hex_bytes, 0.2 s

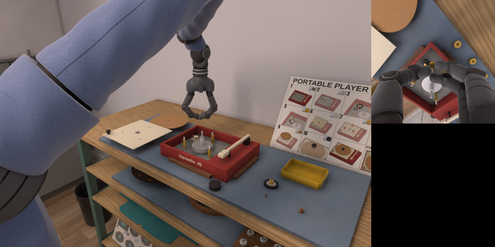R 48 389 986, -1 100 0, 100 1 1, 0, tips 0 -15 160, 15 12 162, -15 3 158. Base. Camera 506, -1 39 92, 100 3 0

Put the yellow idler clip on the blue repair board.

A3387F8628067EFC3EFFB800800800800800800800800800800800800
